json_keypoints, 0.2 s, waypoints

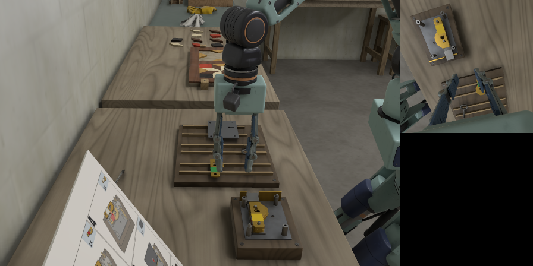R 449 330 90, 1 1 -100, 98 22 1, 48. Base. Camera 376 1044 520, 18 -87 -46, -98 -21 1
{"arm": {"points": [448.2, 329.1, 210.3, 415.9, 322.6, 90.0, 482.4, 337.3, 90.6]}, "base": [0.0, 0.0, 0.000]}

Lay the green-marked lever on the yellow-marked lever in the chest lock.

{"arm": {"points": [473.8, 288.3, 205.7, 441.8, 280.8, 85.3, 508.3, 295.4, 86.0]}}
